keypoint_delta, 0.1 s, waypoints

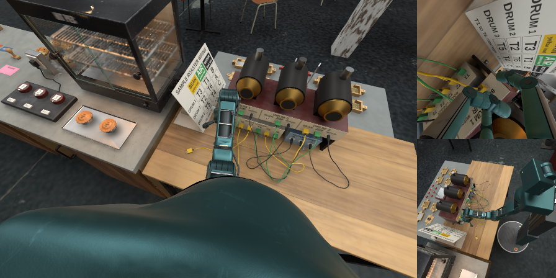R 68 675 530, 1 74 68, 3 -68 74, 42, tips 0 30 106, 25 15 152, -26 15 153. Base. Head 19 60. Camera 852, 0 87 50, 100 0 0

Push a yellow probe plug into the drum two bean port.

R484519484448500485406508472t500500499i501501499m500500499 B500500500
